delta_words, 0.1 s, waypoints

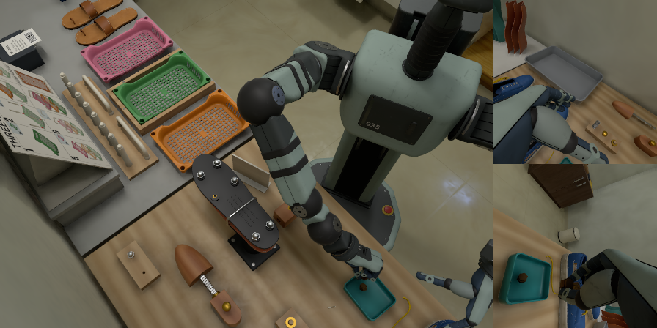R 278 965 224, 10 92 -38, 99 -14 -8, 5, tips 12 28 105, 13 52 105, 6 38 53, -9 36 46. L 315 738 121, -78 61 10, -14 -33 93, 81, tips 13 10 103, 18 -89 104, 3 -89 105, -11 -90 102. Base. Camera 1093, 0 88 48, 100 0 0

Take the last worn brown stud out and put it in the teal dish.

R right 43 down 54 near 22 tipnear 1 cw 3 tipright 2 close 5t502516494i502485494m500499500r500500500 L right 0 tipaway 0 B500500500
